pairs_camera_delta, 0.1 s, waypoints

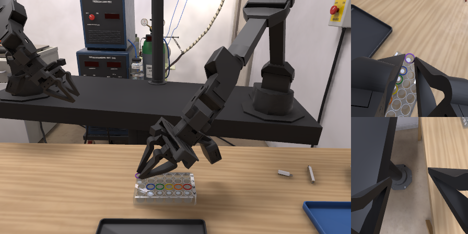R -297 -60 719, 61 70 37, 17 34 -92, 66. L -64 112 509, -66 74 9, -32 -39 87, 18. Camera 364, 3 -92 -40

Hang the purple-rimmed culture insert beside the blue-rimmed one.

R: position x=+0 y=+0 z=+0 rotation rx=+0.0 ry=+0.0 rz=+0.1 | L: position x=+1 y=+7 z=+3 rotation rx=+0.3 ry=+0.6 rz=+0.1 grip=-2
